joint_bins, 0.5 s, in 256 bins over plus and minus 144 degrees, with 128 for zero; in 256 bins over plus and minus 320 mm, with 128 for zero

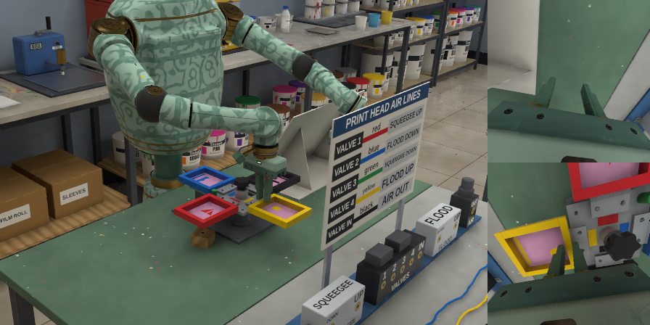R joints 70 18 -81 67 -141 100 106, 532 -117 121, 1 1 -100, -100 -2 -1, 15. L joints 64 26 -67 58 95 -102 -28, 558 239 101, 0 0 -100, 100 2 0, 50. Torso joints 479. Base. Camera 1451 -1226 830, -61 68 -39, 74 68 3

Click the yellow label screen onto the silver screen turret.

130 139 128 135 130 130 124 81 128 128 128 128 128 128 128 115 128 128 128 128
